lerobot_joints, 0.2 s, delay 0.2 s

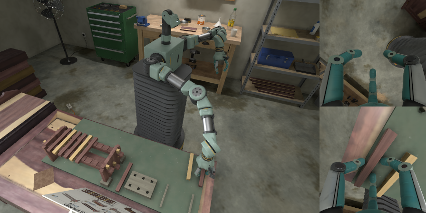R joints 89 8 123 52 -90 -75 134, 568 -489 33, 0 0 -100, -98 -19 0, 43, tips 0 -30 146, 25 14 147, -25 15 146. L joints 101 60 -80 138 -123 113 -56, 386 240 273, 26 -5 -97, -14 -99 2, 59, tips 0 37 146, 33 -19 147, -33 -19 147. Torso joints 332. Base. Camera 600 -1051 969, -37 64 -67, 85 52 3
{"right_j1.pos": 89.3, "right_j2.pos": 8.4, "right_j3.pos": 123.4, "right_j4.pos": 52.5, "right_j5.pos": -89.8, "right_j6.pos": -74.8, "right_j7.pos": 133.6, "right_grip.pos": 30, "right_thumb_x.pos": 0.0, "right_thumb_y.pos": -29.7, "right_thumb_z.pos": 146.4, "right_index_x.pos": 25.5, "right_index_y.pos": 14.3, "right_index_z.pos": 146.7, "right_middle_x.pos": -25.5, "right_middle_y.pos": 15.2, "right_middle_z.pos": 146.5, "left_j1.pos": 101.4, "left_j2.pos": 59.6, "left_j3.pos": -80.4, "left_j4.pos": 138.0, "left_j5.pos": -123.1, "left_j6.pos": 113.3, "left_j7.pos": -56.3, "left_grip.pos": 42, "left_thumb_x.pos": 0.0, "left_thumb_y.pos": 37.3, "left_thumb_z.pos": 146.2, "left_index_x.pos": 32.8, "left_index_y.pos": -18.8, "left_index_z.pos": 146.7, "left_middle_x.pos": -32.8, "left_middle_y.pos": -18.8, "left_middle_z.pos": 146.7, "t1.pos": 332.4, "forward.pos": 0.0, "left.pos": 0.0, "turn_left.pos": 0.0}

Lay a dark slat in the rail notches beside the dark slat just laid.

{"right_j1.pos": 89.3, "right_j2.pos": 8.4, "right_j3.pos": 123.4, "right_j4.pos": 52.5, "right_j5.pos": -89.8, "right_j6.pos": -74.8, "right_j7.pos": 133.5, "right_grip.pos": 7, "right_thumb_x.pos": 0.0, "right_thumb_y.pos": -17.9, "right_thumb_z.pos": 146.4, "right_index_x.pos": 14.8, "right_index_y.pos": 8.2, "right_index_z.pos": 146.7, "right_middle_x.pos": -15.3, "right_middle_y.pos": 9.1, "right_middle_z.pos": 146.5, "left_j1.pos": 101.4, "left_j2.pos": 59.6, "left_j3.pos": -80.5, "left_j4.pos": 138.0, "left_j5.pos": -123.2, "left_j6.pos": 113.3, "left_j7.pos": -56.3, "left_grip.pos": 42, "left_thumb_x.pos": 0.0, "left_thumb_y.pos": 37.5, "left_thumb_z.pos": 146.3, "left_index_x.pos": 32.9, "left_index_y.pos": -18.8, "left_index_z.pos": 146.8, "left_middle_x.pos": -32.9, "left_middle_y.pos": -18.8, "left_middle_z.pos": 146.8, "t1.pos": 332.4, "forward.pos": -0.1, "left.pos": 0.0, "turn_left.pos": 0.0}
